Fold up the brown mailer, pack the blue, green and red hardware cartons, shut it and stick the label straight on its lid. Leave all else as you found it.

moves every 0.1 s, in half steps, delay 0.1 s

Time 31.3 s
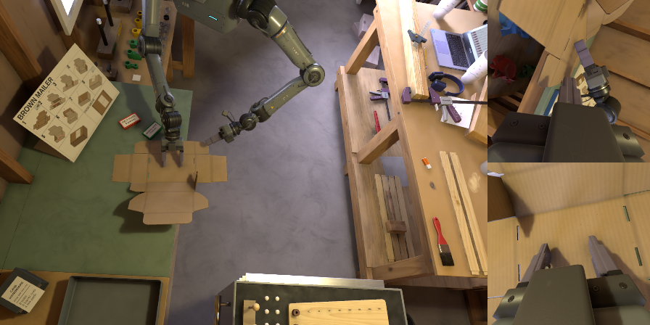C563 R470840404505574433400500493065e434783524 L506831432415531458478406475000e616761493

R466526513506508501500 L478502499500508500500 B501494520
R464526513506508501500 L476502499502508500500 B501494520
R463526515504508501500 L478500497502508500500 B501494521
R462526515504510501500 L476500499500508500500 B501494522
R462526515506510501500 L474502498500510500500 B502494522
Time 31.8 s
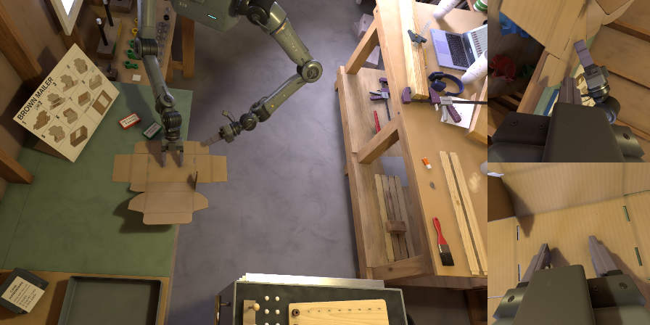C563 R470840404505574433400500493065e430785522 L506831432415531457478406475000e614764500

R462526515506510501500 L474502498500510498500 B502494523
R460526514504510501500 L472500496500510500500 B501493523
R460526514504510501500 L474500498500510500500 B501493524
R460526514504510501500 L474502498500508500500 B501493524
R460526514504510501500 L472502496500508500500 B501493524
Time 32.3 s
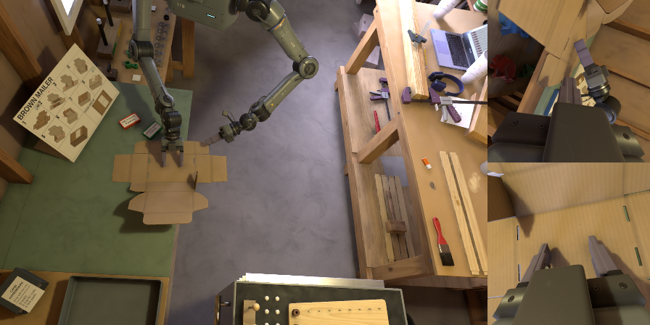C563 R470840404505574433400500493065e425787520 L506831432415531457478406475000e611767507

R460526514504510501500e483502508 L472502498500510500500 B501493524
R458526514506510501500 L474500496500510500500 B502494524
R457526516506510501500 L472500498502510500500 B502494524
R460526514504510501500 L472502498502510498500 B501493525
R460526514504510501500 L472502498500510498500 B501493525
